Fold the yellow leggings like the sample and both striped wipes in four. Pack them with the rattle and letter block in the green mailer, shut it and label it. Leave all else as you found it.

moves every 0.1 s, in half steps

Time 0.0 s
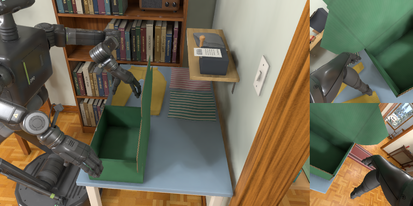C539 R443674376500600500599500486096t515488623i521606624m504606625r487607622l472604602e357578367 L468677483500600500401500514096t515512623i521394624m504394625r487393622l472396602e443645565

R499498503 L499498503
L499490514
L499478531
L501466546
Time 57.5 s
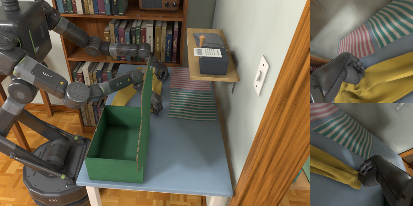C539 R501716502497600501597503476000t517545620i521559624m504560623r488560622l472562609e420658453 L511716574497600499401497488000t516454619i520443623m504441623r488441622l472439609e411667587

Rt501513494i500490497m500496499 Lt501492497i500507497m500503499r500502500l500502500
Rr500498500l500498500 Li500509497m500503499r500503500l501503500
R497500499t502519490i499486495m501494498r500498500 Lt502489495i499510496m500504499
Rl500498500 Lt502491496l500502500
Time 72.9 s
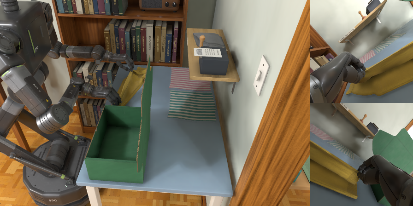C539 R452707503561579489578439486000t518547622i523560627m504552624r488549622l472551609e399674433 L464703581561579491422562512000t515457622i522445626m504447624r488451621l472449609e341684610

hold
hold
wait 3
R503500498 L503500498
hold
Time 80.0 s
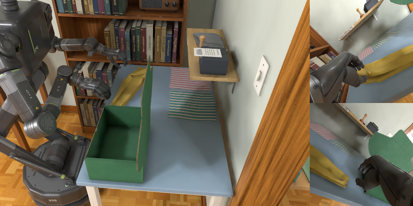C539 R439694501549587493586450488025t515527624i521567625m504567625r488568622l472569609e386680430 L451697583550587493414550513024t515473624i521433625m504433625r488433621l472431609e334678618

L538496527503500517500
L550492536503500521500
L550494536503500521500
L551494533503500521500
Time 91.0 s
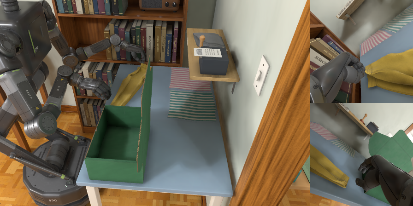C539 R439694501549587493586450488025t515527624i521567625m504567625r488568622l472569609e386680430 L480706612537593500407537501000t515456622i520445625m504448624r487450622l472449609e368690594

L487510505500494488500
L489512504502494487500
L490512503501494486500
L490514503499496487500e468504504
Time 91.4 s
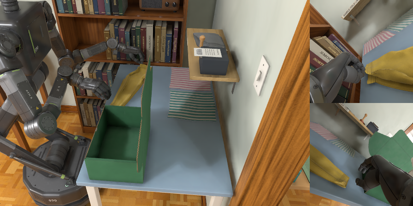C539 R439694501549587493586450488025t515527624i521567625m504567625r488568622l472569609e386680430 L478708613544590502410544498000t515456622i520445625m504448624r487450622l472449609e362691591

L489512504500496488500e468500512
L490512506500496488500e468500509
L490512503500496488500
L495508503500496493500
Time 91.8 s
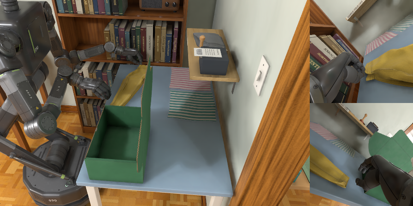C539 R439694501549587493586450488025t515527624i521567625m504567625r488568622l472569609e386680430 L476710614552586503415552495000t515456622i520445625m504448624r487450622l472449609e357692592

hold
L500498500
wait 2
Lt501494498i500506498m500500499r500499500l500499500
Lt501501500i500501499m500496500r500494500l499494500
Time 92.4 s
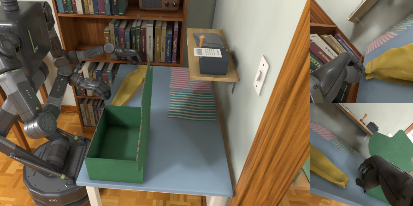C539 R439694501549587493586450488025t515527624i521567625m504567625r488568622l472569609e386680430 L475711615553585504415553494000t515456622i520445625m504448624r487450622l472449609e356692592

L499500498t500510502i501495500m500491501r500492500l500491500
Lt500512502i500493500m500491501r500492500l500490500
Lt500510502r500492500l500492500
Ll500495500
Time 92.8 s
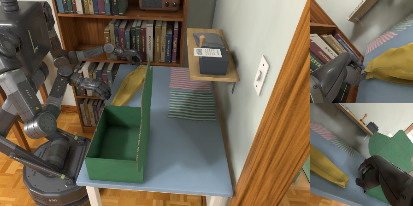C539 R439694501549587493586450488025t515527624i521567625m504567625r488568622l472569609e386680430 L475711615553585504415553494013t515467624i521438625m504439625r487441621l472437609e356692592

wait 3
L500500500
hold
hold
L500500500
L500502500
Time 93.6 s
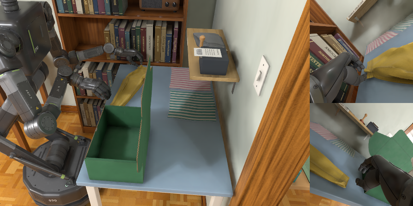C539 R439694501549587493586450488025t515527624i521567625m504567625r488568622l472569609e386680430 L475711615553585504415553494016t515469624i521437625m504438625r487437621l472435609e356692592

L497496499t500506500i500495500m500494500r500494500l500495500
L495488499500502504500t500507500i500493500m500492500r500493500l500493500
L492480498500504509500
L490476499499504510500
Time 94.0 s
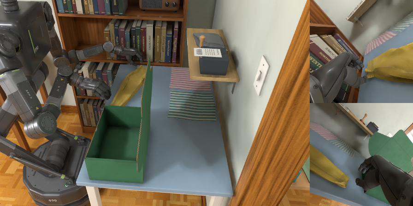C539 R439694501549587493586450488025t515527624i521567625m504567625r488568622l472569609e386680430 L474709615549587503413550496029t515475624i521431625m504431625r487431621l472429609e355692593

L489474497499504510500
L489476497499504510500
L490480487501504513500t500506500i500495500m500495500r500495500l500495500
L489486472502504515500t500511500i500490500m500490500r500489500l501491500
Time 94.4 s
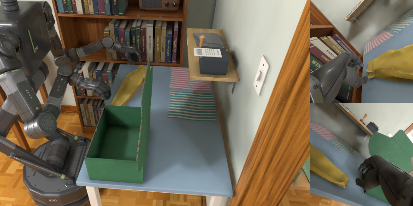C539 R439694501549587493586450488025t515527624i521567625m504567625r488568622l472569609e386680430 L471706614544590501410544497032t515477624i521429625m504429625r487429621l472427609e356691595

L487492457501506518500t500514500i500486500m500487500r500486500l501489500
L486496451501506518500
L486496451501506518500i500495500m500495500l500496500
L485496449501508518500l500496500
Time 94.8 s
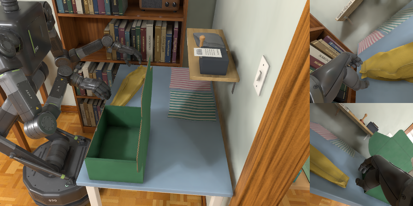C539 R439694501549587493586450488025t515527624i521567625m504567625r488568622l472569609e386680430 L468705604531595501405531502059t515490624i521416625m504416625r487416621l473415609e358692592

L486496451501508518500
L486496451501508518500
L486496451499506519500e512496509
L486496451499506519500e513494518
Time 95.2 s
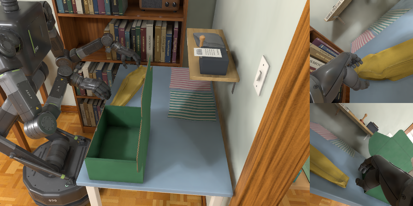C539 R439694501549587493586450488025t515527624i521567625m504567625r488568622l472569609e386680430 L465704595521598500402521506060t515491624i521416625m504416625r487415621l473413609e360691592

L486496451501506518500
L486496451501508518500
L487498450500506516500
L491504452500506512500
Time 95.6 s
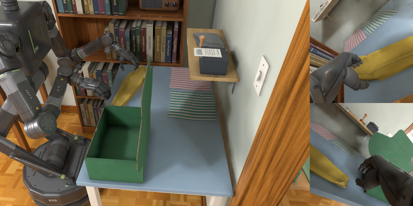C539 R439694501549587493586450488025t515527624i521567625m504567625r488568622l472569609e386680430 L461704584508600499401508511060t515491624i521416625m504416625r487415621l473413609e363691592

L493510451500504509500
L494512453500504509500e508498502
L493512451500504509500e509496508
L492512454500504509500e510498501
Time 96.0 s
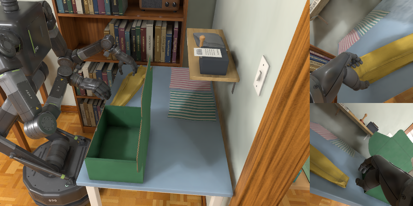C539 R439694501549587493586450488025t515527624i521567625m504567625r488568622l472569609e386680430 L460707575502600500401502514060t515491624i521416625m504416625r487415621l473413609e365691591

L494512462501502506500
L497514479
L499516494
L500518500
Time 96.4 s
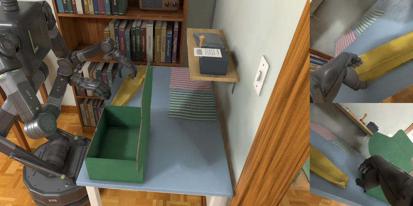C539 R439694501549587493586450488025t515527624i521567625m504567625r488568622l472569609e386680430 L459710571501600500401500514060t515491624i521416625m504416625r487415621l473413609e365691590

L500518500
L500518500
L496514500
L489506501
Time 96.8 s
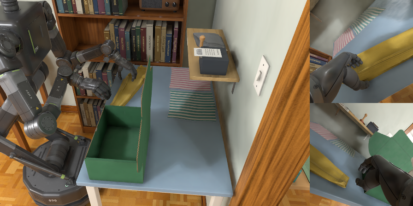C539 R439694501549587493586450488025t515527624i521567625m504567625r488568622l472569609e386680430 L458713571500600500401500514060t515491624i521416625m504416625r487415621l473413609e363692589

L483500503
L481498504
L480498502
L480498502
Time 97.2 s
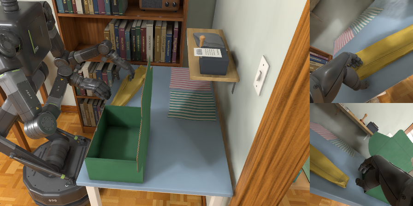C539 R439694501549587493586450488025t515527624i521567625m504567625r488568622l472569609e386680430 L455713572501600500401501514060t515491624i521416625m504416625r487415621l473413609e360692590

L480500502
L481500504
L483498503
L481498504
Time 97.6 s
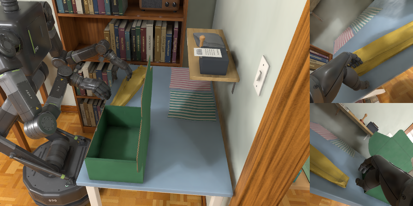C539 R439694501549587493586450488025t515527624i521567625m504567625r488568622l472569609e386680430 L451713573501600500401501514060t515491624i521416625m504416625r487415621l473413609e356692591

L480500502
L480500502
L480500502
L481498504
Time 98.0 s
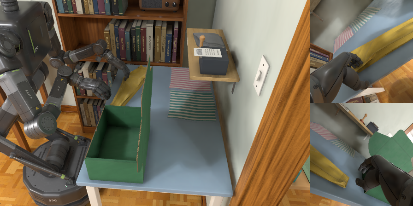C539 R439694501549587493586450488025t515527624i521567625m504567625r488568622l472569609e386680430 L447713573501600500401501514060t515491624i521416625m504416625r487415621l473413609e352692592

L481498504
L483500503
L482500501
L482500501
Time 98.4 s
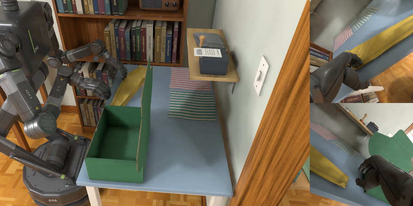C539 R439694501549587493586450488025t515527624i521567625m504567625r488568622l472569609e386680430 L443713574501600500401501514060t515491624i521416625m504416625r487415621l473413609e348692592

L481498504
L481498504
L480500502
L482500501
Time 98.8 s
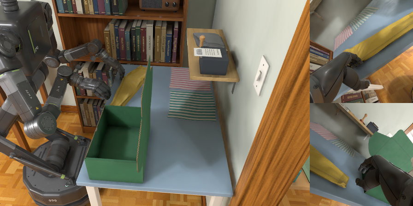C539 R439694501549587493586450488025t515527624i521567625m504567625r488568622l472569609e386680430 L439713574501600500401501514060t515491624i521416625m504416625r487415621l473413609e344691593

L489490501
L502470503
L513456502
L518450503
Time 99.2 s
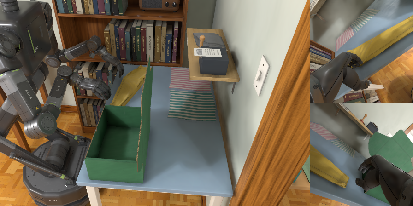C539 R439694501549587493586450488025t515527624i521567625m504567625r488568622l472569609e386680430 L439707575501600500401501514060t515491624i521416625m504416625r487415621l473413609e346691594

L518452503
L516450504
L513460502
L507478500
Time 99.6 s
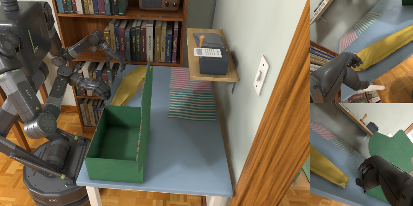C539 R439694501549587493586450488025t515527624i521567625m504567625r488568622l472569609e386680430 L442699576501600500401501514060t515491624i521416625m504416625r487415621l473413609e354691596

hold
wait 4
L503500501
hold
hold
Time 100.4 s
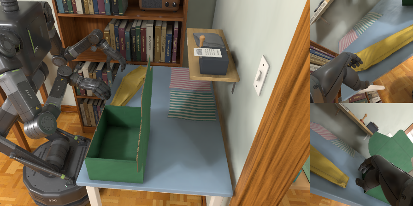C539 R439694501549587493586450488025t515527624i521567625m504567625r488568622l472569609e386680430 L442699576500600500401500514060t515491624i521416625m504416625r487415621l473413609e354691596

hold
R516476496502500508500t500497500i500502500m500503500r500502500l501503500e521490500 L504494491500506500500t500497500i500503500m500503500r500503500l500503500
R531454489503500517500e536482502 L509490483500510500500t500491500i500509500m500508500r500508500l500508500
R541438488503500521500l500502500e547476505 L510488478501512502500t500488500i500512500m500512500r500512500l500511500
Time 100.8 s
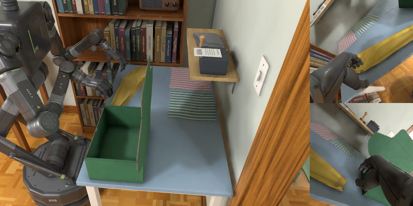C539 R442689499543590494589456487029t515525624i521569625m504569625r488569622l473571609e390678430 L443698574501600500402500518049t515485625i521422625m504421625r487421622l473419609e356691596

R541442488504500523500 L511488480501512502500t500493500i500507500m500507500r500507500l500506500
R541440488504500523500 L510486478500512500500t500496499i500502500m500501500r500505500l500505500
R540440486504500523500 L509486479500514500500t500501500i500502500m500501500l500501500
R539440487503500521500 L509486479498514501500t500501500i500501500m500501500r500503500l500503500
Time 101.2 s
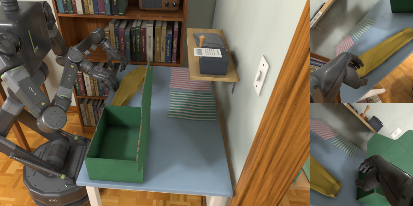C539 R450678497529596496595471486030t515524624i521569625m504570625r488569622l472572609e398674432 L445695570500600501404500527038t515480624i521427625m504426625r487428622l473425609e361690596

R538442483503500521500 L510486478500514500500t500496500i500503500
R529456465501496518500 L508490470500518500500t500498500m500502500l500501500
R516472443500492512500e500474452 L506496462500524500500t500498500i500501500m500501500l500501500
R507482427500492507500e484476431 L504498454500528500500t500493499i500504500m500503500
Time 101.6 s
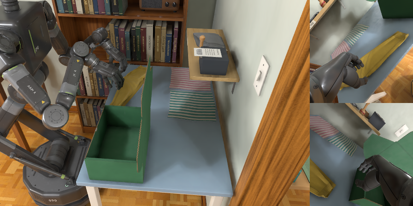C539 R454671491518598497598481488030t515524624i521569625m504570625r488570622l472572609e403669430 L447694565500600500407500538034t515478624i521429625m504428625r487429622l473426609e365689596

R504482426501492506500 L503498452499530498500t500499500i500501500m501500500
R504484426502490508500 L504498454499530498500t500494499i500503499m500502500
R506482430500490507500 L505498456500528500500t500502500i500498500m500501500
R508482429500490507500 L505498456500528500500
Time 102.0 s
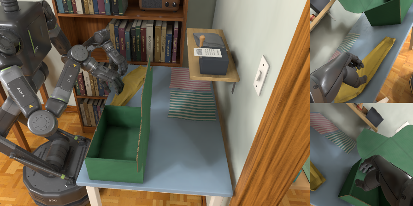C539 R455668477514599499599486495030t515524624i521569625m504570625r488570622l472572609e398664417 L448694556500600501417500555028t515473624i521432625m504430625r487429622l473427609e370689596

R508482429500490507500 L505498456498528501500t500503501e526496485
R506484430500492507500 L503498457498528501500
R505482428500492507500 L504498454500530500500
R506484430500490507500 L503498457500530500500
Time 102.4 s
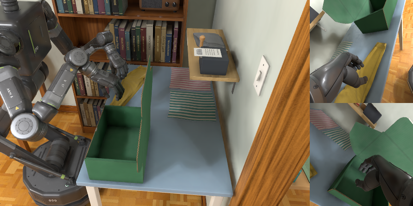C539 R457664461508600499600492502030t515524624i521569625m504570625r488570622l472572609e391659406 L449694545500600501431500573032t515476625i521430625m504430625r487429622l473427609e376688593

R506482430500490507500 L504498459500528500500
R506482430500492509500 L504500459498528501500
R506482430500492509500 L503500457500528500500
R507482432500490507500 L501506453500530500500
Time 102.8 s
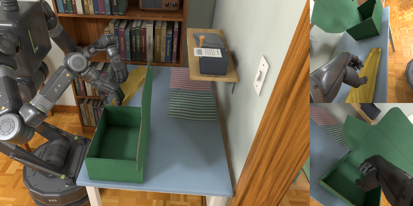C539 R458661447502600500600498508030t515524624i521569625m504570625r488570622l472572609e385652397 L450694537500600501447499585032t515476625i521430625m504430625r487429622l473427609e382686591

R505484437500490507500 L499510450502530499500
R503488457 L498514448503530501500e530490488
L496514449503528501500e533486497
L497516451503528501500e534484495
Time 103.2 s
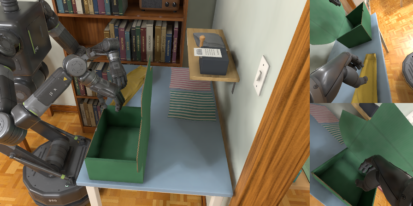C539 R458659439500600500599500512030t515524624i521569625m504570625r488570622l472572609e381648392 L449697526500600503465497594032t515476625i521430625m504430625r487429622l473427609e388684589

L497516451503530501500e535482494
L495516447501530502500e540478493
L495514447501530502500e544476496
L496514449503528501500e544474493
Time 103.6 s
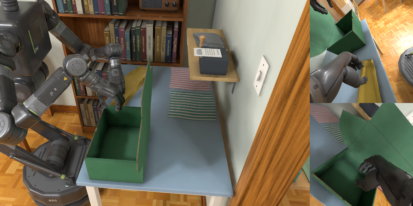C539 R459659439500600500599500512030t515524624i521569625m504570625r488570622l472572609e381648393 L449701516499600505485495599032t515476625i521430625m504430625r487429622l473427609e396680588

L496514449502530499500e544470489
L496514449502528499500e543470482
L496516452503528501500
L496520465m500499500
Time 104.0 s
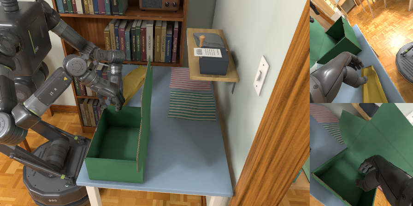C539 R459659439500600500599500512030t515524624i521569625m504570625r488570622l472572609e381648393 L448704507500600507502493600032t515476625i521430625m504430625r487429622l473427609e404674584

L496522481500508500500
L498524492
L498524492
L498526492
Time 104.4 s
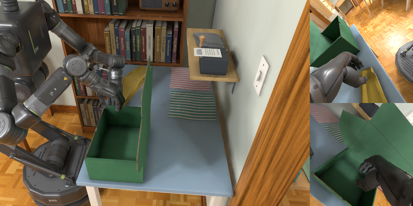C539 R459659440500600500599500512030t515524624i521569625m504570625r488570622l472572609e381648393 L448709503501600507506493600032t515476625i521430625m504429625r487429622l473427609e404675581

L498524492
L498516497
L497504499
hold
hold
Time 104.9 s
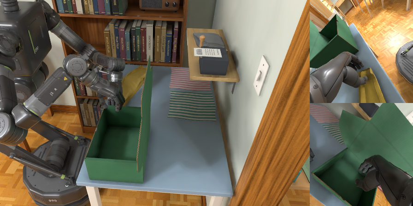C539 R459659439500600500599500512030t515524624i521569625m504570625r488570622l472572609e381648393 L448712502501600507506493600032t515476625i521430625m504429625r487429622l473427609e403676580

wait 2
R496496505 L498498504
L498496504
R496496505
hold
